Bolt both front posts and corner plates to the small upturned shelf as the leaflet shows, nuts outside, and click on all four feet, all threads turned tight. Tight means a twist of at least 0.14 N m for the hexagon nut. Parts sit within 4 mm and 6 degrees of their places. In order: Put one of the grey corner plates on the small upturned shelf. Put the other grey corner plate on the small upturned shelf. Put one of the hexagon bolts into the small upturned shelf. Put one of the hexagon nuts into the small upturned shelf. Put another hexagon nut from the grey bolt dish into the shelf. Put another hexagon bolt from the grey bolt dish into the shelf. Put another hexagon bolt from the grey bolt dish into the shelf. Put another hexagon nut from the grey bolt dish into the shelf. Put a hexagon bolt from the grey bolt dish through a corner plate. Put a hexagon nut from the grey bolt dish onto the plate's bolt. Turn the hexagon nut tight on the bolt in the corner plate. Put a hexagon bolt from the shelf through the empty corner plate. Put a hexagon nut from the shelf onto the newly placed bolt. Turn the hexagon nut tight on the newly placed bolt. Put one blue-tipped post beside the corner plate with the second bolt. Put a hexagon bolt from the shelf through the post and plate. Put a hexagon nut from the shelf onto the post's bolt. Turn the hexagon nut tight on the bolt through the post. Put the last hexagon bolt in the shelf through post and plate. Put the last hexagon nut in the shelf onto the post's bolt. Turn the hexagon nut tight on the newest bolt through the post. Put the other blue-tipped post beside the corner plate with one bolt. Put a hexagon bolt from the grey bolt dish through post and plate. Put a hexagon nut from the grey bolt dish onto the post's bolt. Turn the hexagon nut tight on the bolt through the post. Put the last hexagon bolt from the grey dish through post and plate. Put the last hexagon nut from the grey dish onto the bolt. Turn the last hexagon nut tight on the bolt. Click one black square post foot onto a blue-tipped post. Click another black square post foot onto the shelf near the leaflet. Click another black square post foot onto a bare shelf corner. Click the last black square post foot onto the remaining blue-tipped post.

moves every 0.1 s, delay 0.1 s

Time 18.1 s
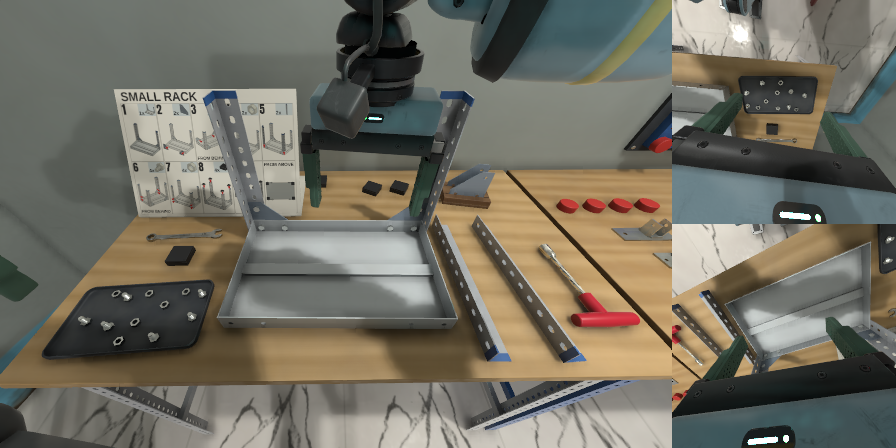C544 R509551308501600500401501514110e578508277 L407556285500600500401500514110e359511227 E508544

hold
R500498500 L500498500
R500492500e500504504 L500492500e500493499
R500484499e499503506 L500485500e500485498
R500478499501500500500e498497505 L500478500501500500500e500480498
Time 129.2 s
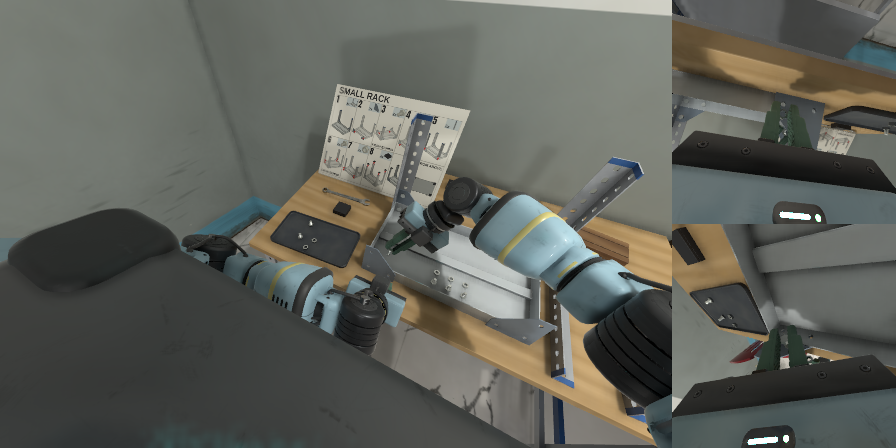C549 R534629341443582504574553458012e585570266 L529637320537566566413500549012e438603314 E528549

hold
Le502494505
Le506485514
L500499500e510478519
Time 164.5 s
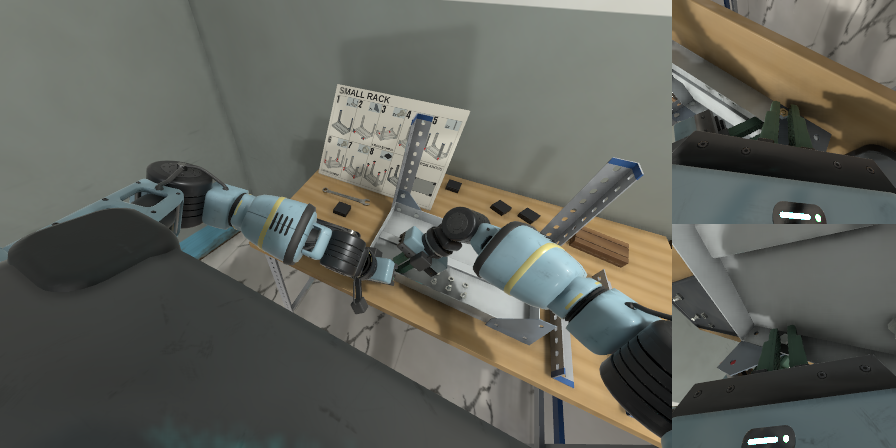C549 R534640332444583503575553459012e591577260 L532643327547585524417533546013e432574331 E528549

L498502501523501543500
L498502501523500542500
L498502501521500538500e575496477
L498501501513501524500
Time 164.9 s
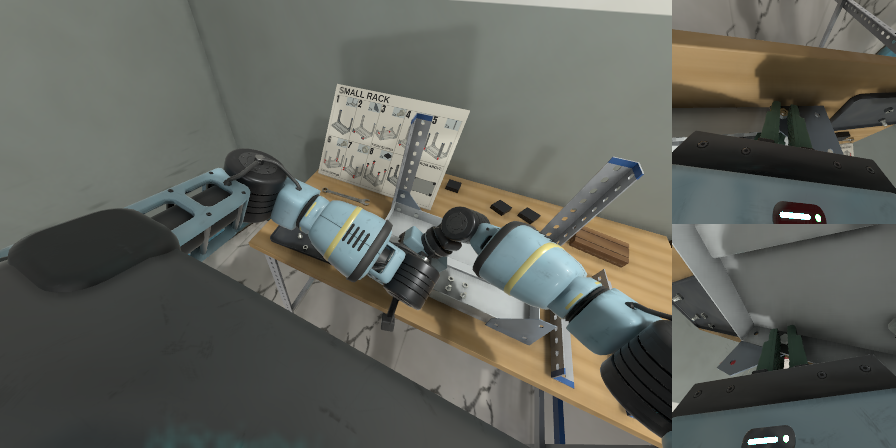C549 R534640332444583504575553459012e591577260 L531642327494584554418465545012e465569330 E528549

L499501501503501508510
L499502500493500488506
L500502500485500472500
L501501500479500462500e425504521
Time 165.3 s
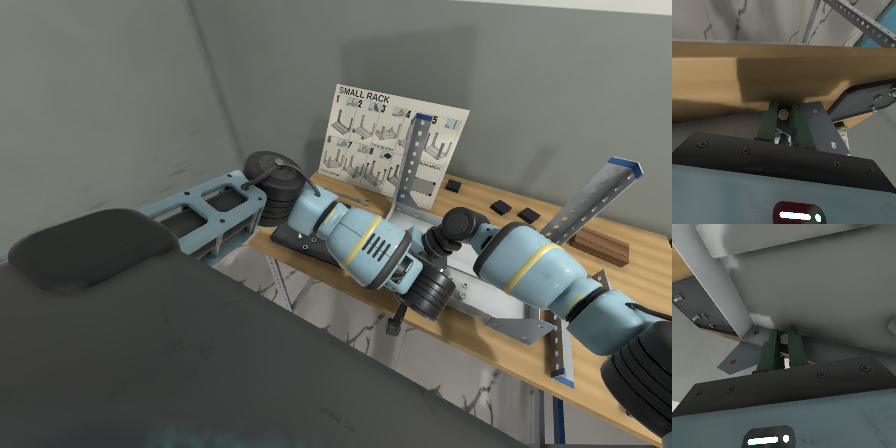C549 R534640332443582504574553459012e591577260 L531642327493584554418464545018e473568327 E528549

L502500499476500458500
L502499499477500458500e415514501
L501498500479500460500
L500498500485500471500
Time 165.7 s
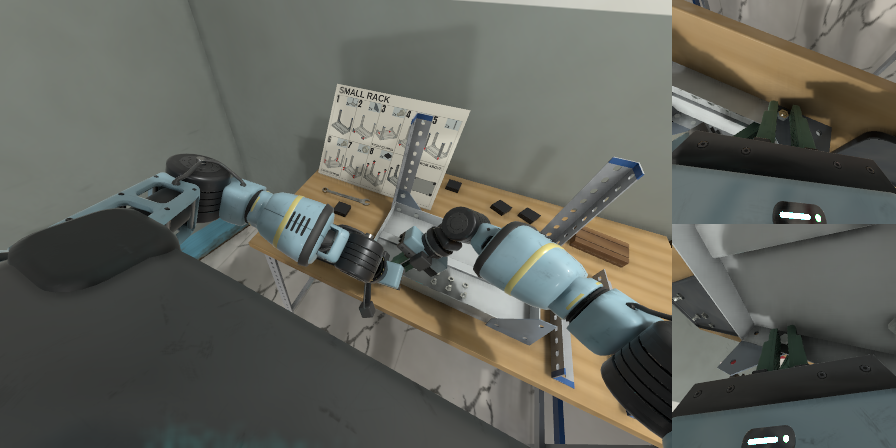C549 R534640332443582504574553459012e591577260 L532643327545586525417530546018e440572333 E528549

L499500499493500486482
L501500499503500505500
L500501500512500523500e541486511
L499502501519501535500
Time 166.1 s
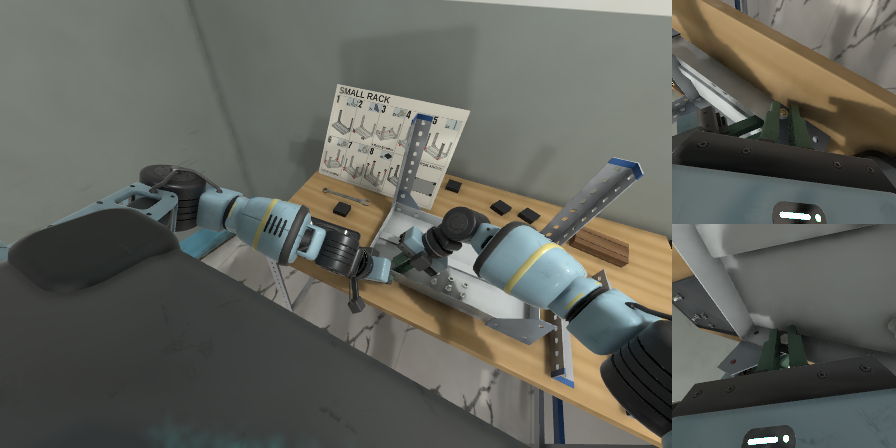C549 R534640333444582503575553459012e591577260 L532643327553582521420541544013e429576330 E528549

L499503501523501542500
L498502502523500543500e589487491
L498502502522500541500
L498501501518501533500
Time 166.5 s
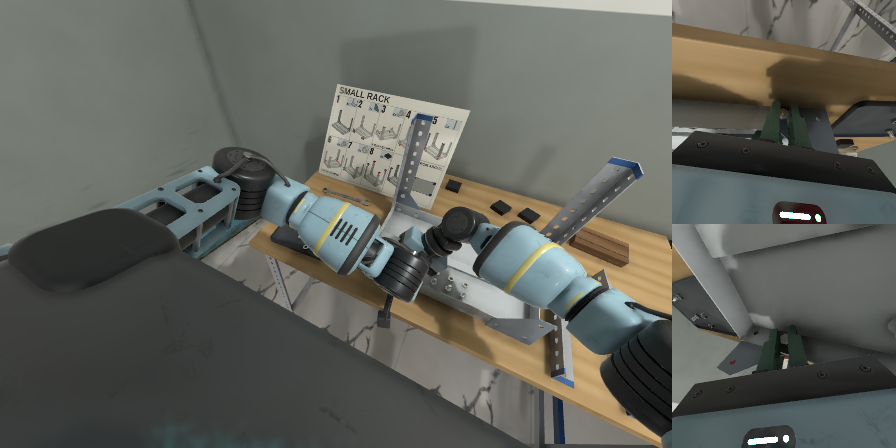C549 R534640333444583504575552459012e591577260 L531642327501587549415475547012e460569332 E528549

L499501501510501518500
L499501501500501500510
L500502500489500482506e466498515
L501502500482500468500
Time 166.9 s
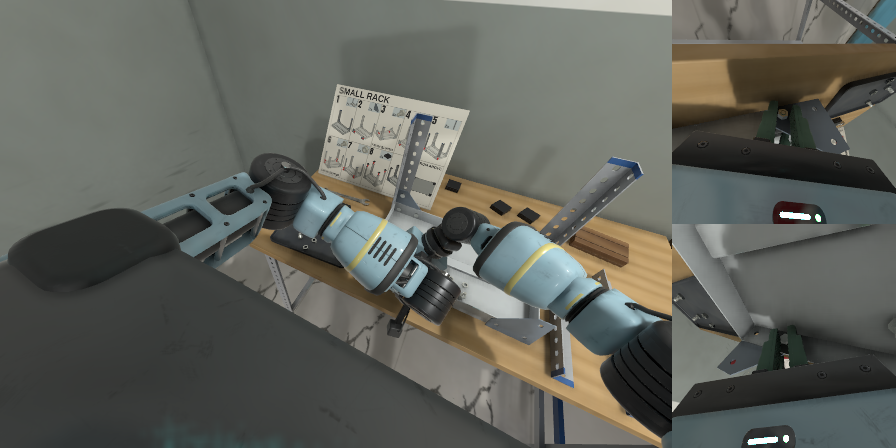C549 R534640333443582504574553459012e591577260 L531642328487581558421457544022e476569326 E528549

L501501500478500460500e420506519
L501499499476500457500
L502498499477500458500e417515497
L501498500480500463500
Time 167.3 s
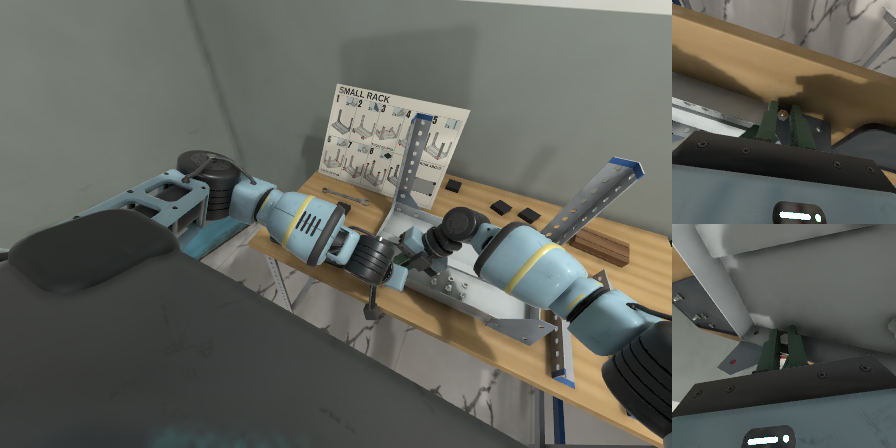C549 R534640332443582503574553459012e591577259 L532643327538588529414521547018e445571333 E528549

L500498500488500477500
hold
hold
hold
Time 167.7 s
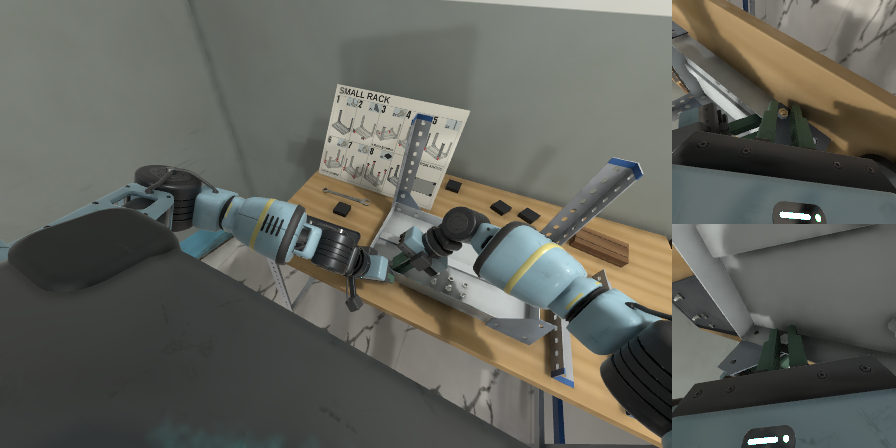C549 R534640333443582504574553459012e591577260 L532643327561578516424550542018e427576330 E528549

hold
L499501500508500514482
L499502501516500530500e554485512
L499502501521500539500
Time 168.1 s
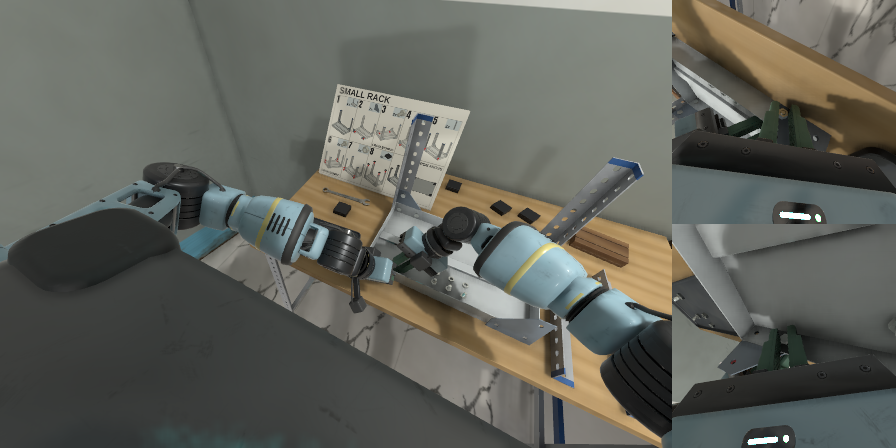C549 R534640333444583503575553459012e591577260 L532643327550584523419536546013e430575331 E528549

L498502502523500543500e587484499
L498502502523501542500
L498502502522501539500
L498501501515500527500
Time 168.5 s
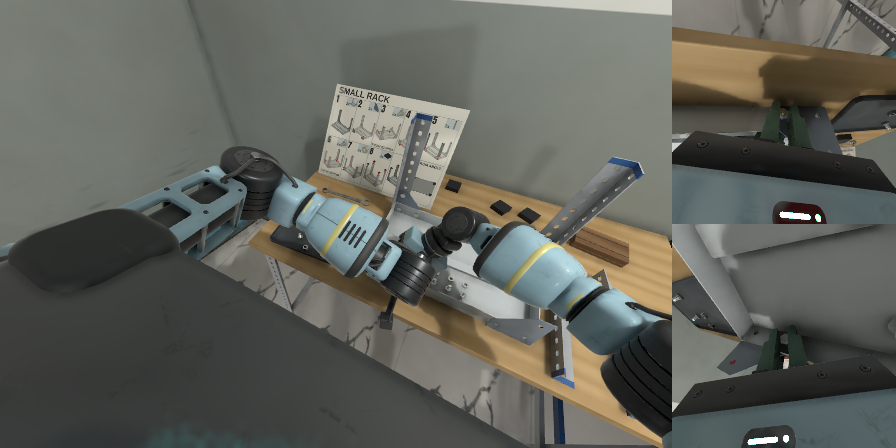C549 R534640332444583504575553459012e591577260 L531642328497585552417468546012e464568331 E528549

L499501500506500511510e522498490
L499502500495501492506
L500502500486501475500
L501502500480500464500
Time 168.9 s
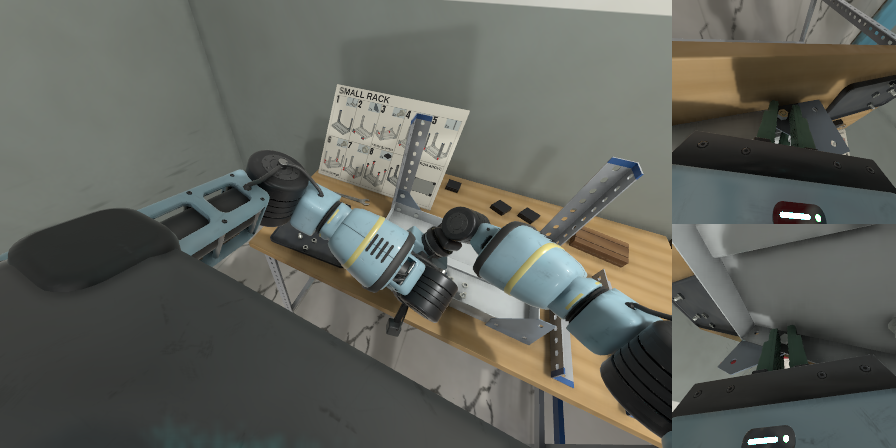C549 R534640333443582504574553459012e591577260 L531642328491583556420461545018e474568327 E528549

L502500500477500458500e415508515
L502499499476500457500
L502498499477500459500
L501498500483500468500e442514490
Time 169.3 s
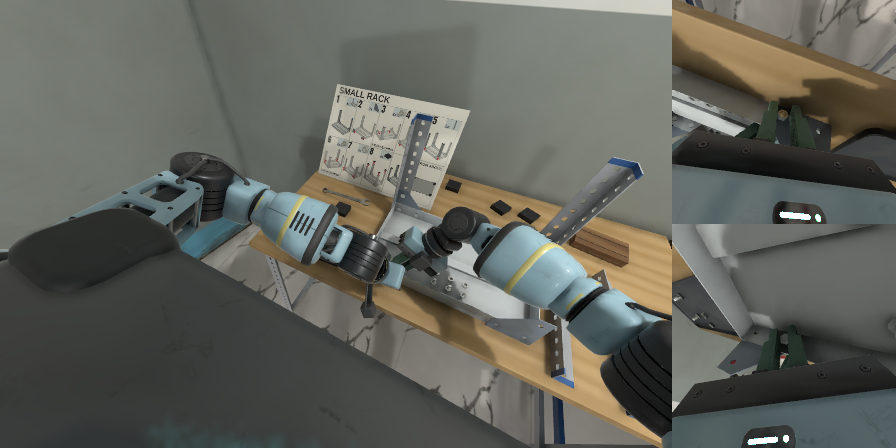C549 R534640332443582503574553459012e591577260 L532643327543587526416527547018e442572333 E528549

L500498500492500483500
L500500500501500501482
L500501500510500520500
L499502501518500533500e561484510
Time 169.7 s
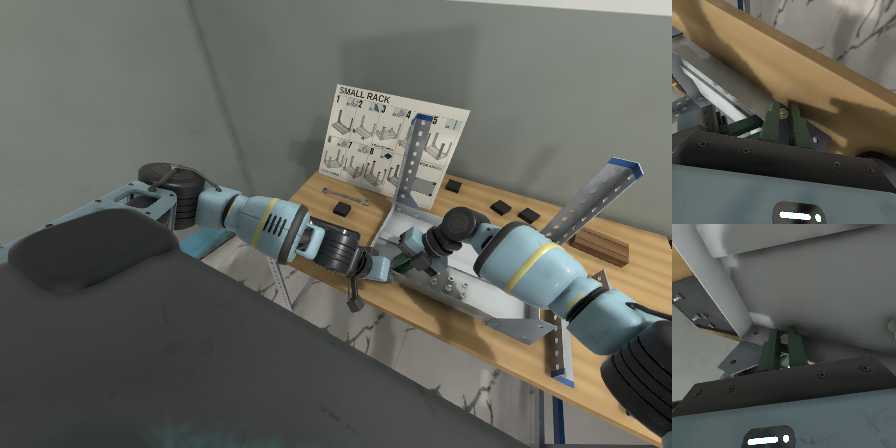C549 R534640333443582504574553459012e591577260 L532643327555581520421543544013e428575331 E528549

L498502501522500541500
L498502501524500543500
L498502501523501542500e584492483
L498501501519501535500
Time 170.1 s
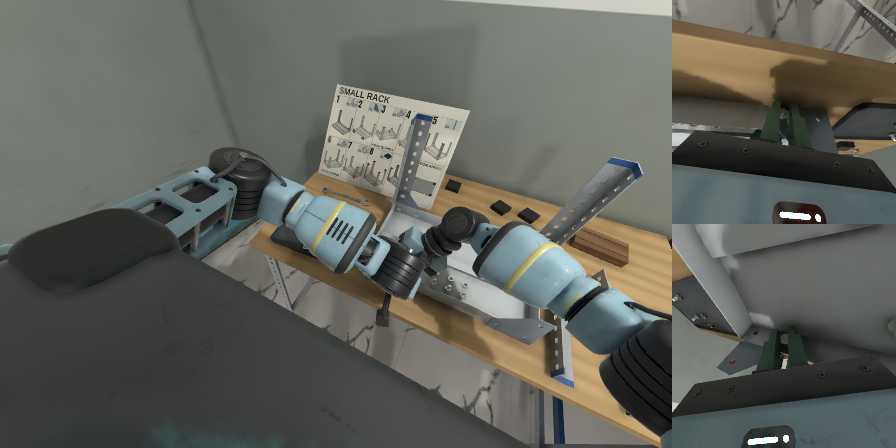C549 R534640333444583503575553459012e591577260 L531642328504587549415477547012e459569332 E528549

L498501501511500521500
L499501500501500504510
L500502500491501485506
L500501500483501470500e443498522
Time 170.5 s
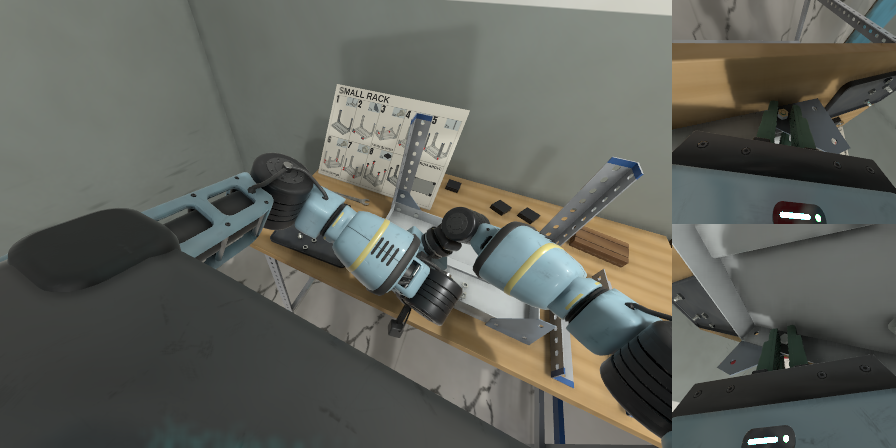C549 R534640333443582504574553459012e591577260 L531642328486580558422455543022e476568326 E528549

L501501500479500461500
L502499499477500457500
L502499499477500458500e415515499
L501498500479500461500
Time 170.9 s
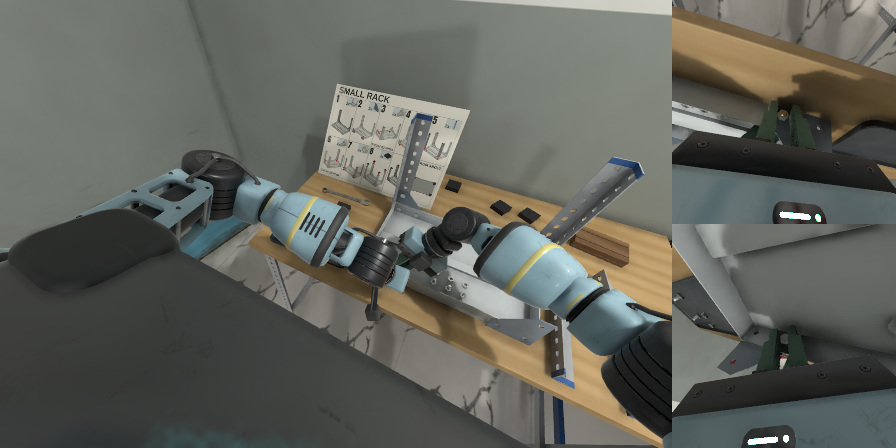C549 R534640332443582503574553459012e591577259 L532643327535588531414518548018e447571333 E528549

L500498500486500474500
L499500500494500490482
L501501500505500509500
L500502501514500526500e546486511
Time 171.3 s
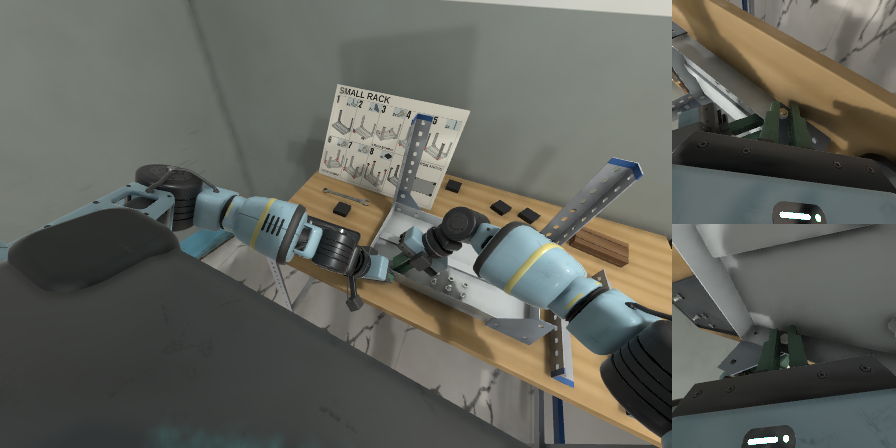C549 R534640333443582504574553459012e591577260 L532643327559579517423548542013e427575330 E528549

L499502501520500537500
L498502501523500542500e585483501
L498502501524501543500
L498502501522501541500
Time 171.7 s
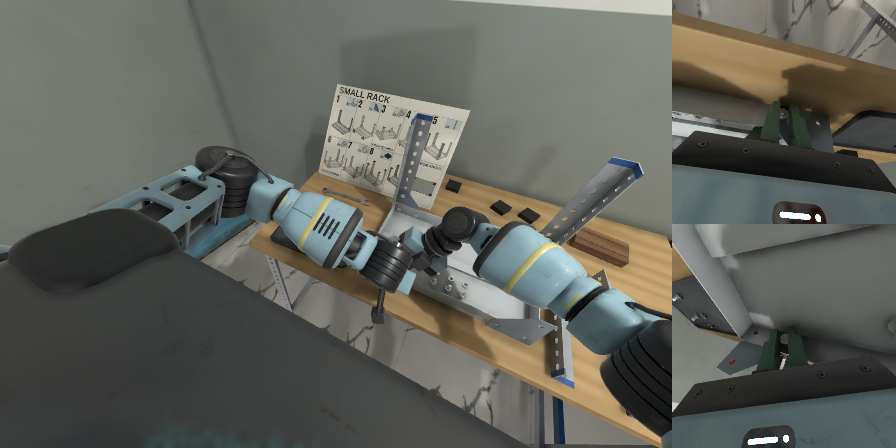C549 R534640332444583503575552459012e591577260 L531642327512589544413488548012e453569333 E528549

L498501501516501530500
L499501501507501515500
L499502500497500496510e493497504
L500502500488500478506
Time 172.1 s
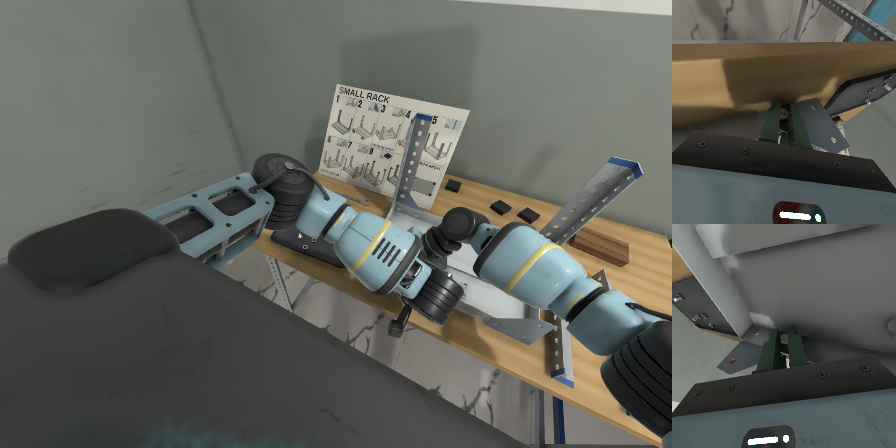C549 R534640333443582504574553459012e591577260 L531642328483579560424451542013e477568326 E528549

L501501501481500466500
L501501500478500459500e417508517
L501499499477500457500
L502498499478500459500
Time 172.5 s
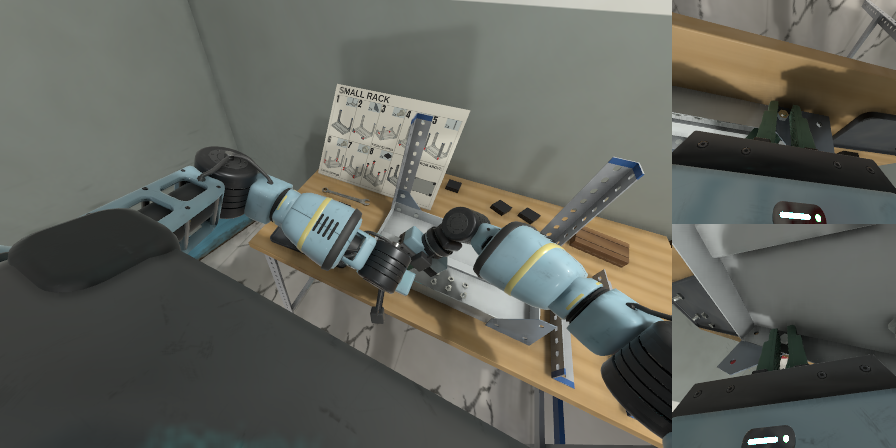C549 R534640332443582503574553459012e591577259 L532643327527590535413507548018e453569333 E528549

L501498500481500465500e437515489
L500499500489500480500
L500500500499500497482
L500501500509500517500
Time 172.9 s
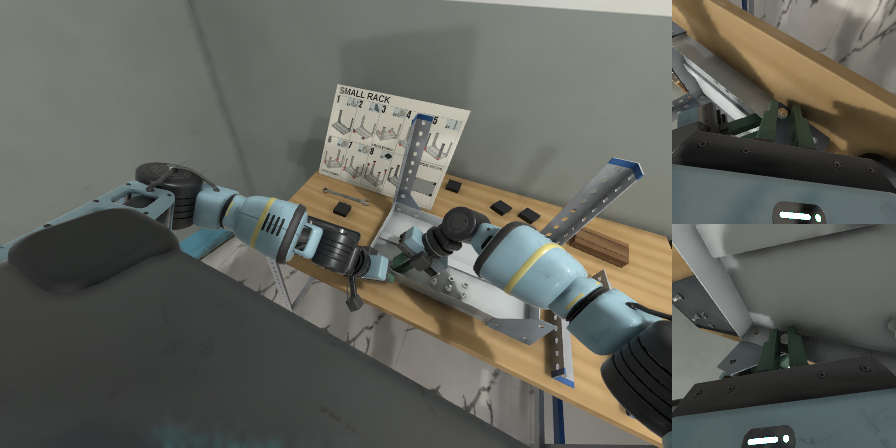C549 R534640333444583504575553459012e591577260 L532643327560578517424550542018e428575331 E528549

L499501500517501531500
L499502501522501540500e578482506
L498502501524500543500
L498502502523500542500
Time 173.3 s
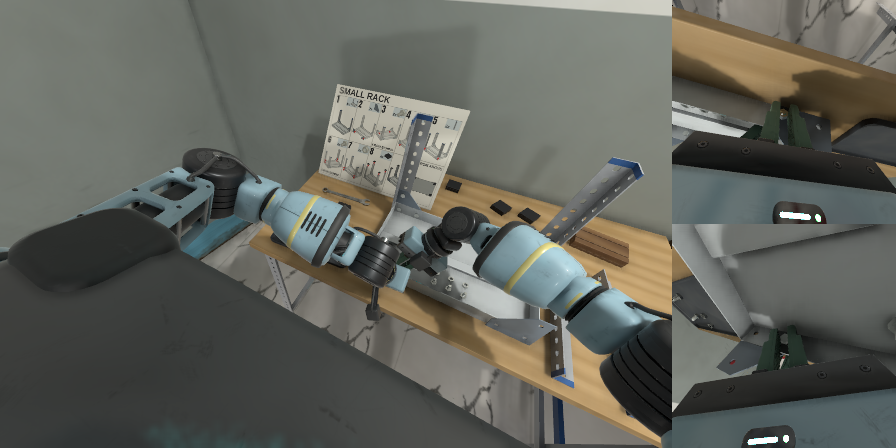C549 R534640333444583503575552459012e591577260 L532643327521590539413499549012e448570333 E528549

L498501501520500538500e574496477
L498500501513501524500
L499501501504501507510
L499502500493500488506
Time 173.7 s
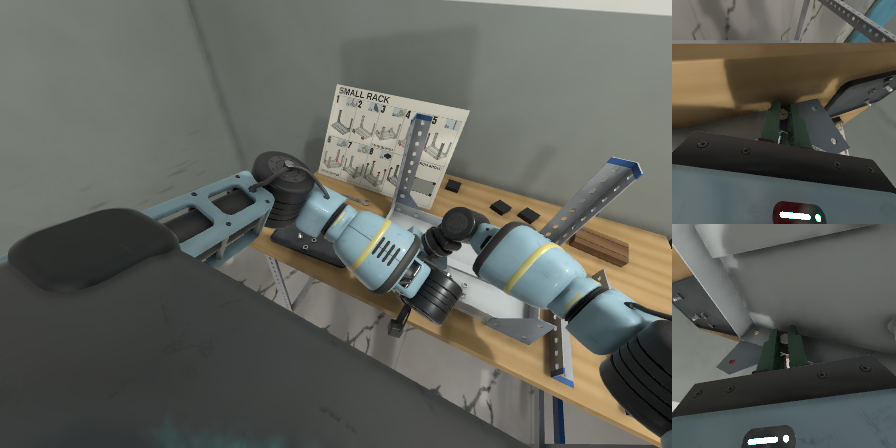C549 R534640333443582504574553459012e591577260 L531642328483578560424451542012e477568326 E528549

L500501500485500473500
L502502500479500462500e426504521
L502500500477500457500
L502499499477500457500
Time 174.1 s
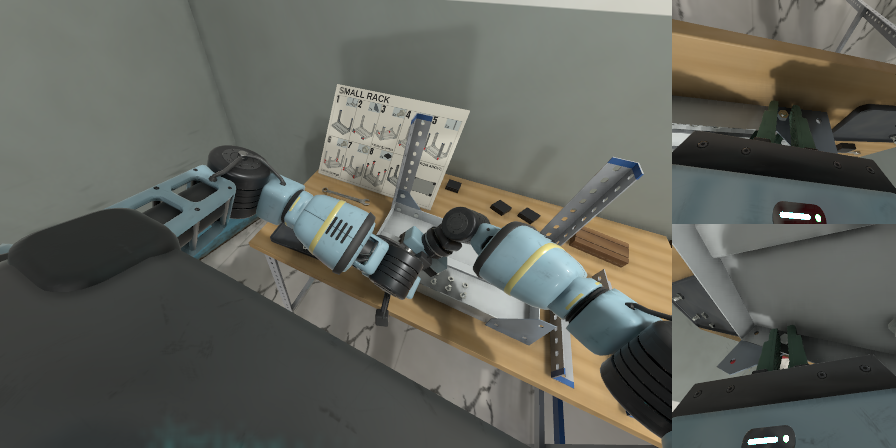C549 R534640332443582503574553459012e591577260 L531643327518590540413497548018e458568332 E528549

L501498499478500460500e424517492
L500498500484500471500
L500498500493501486482
L500500500504500506500
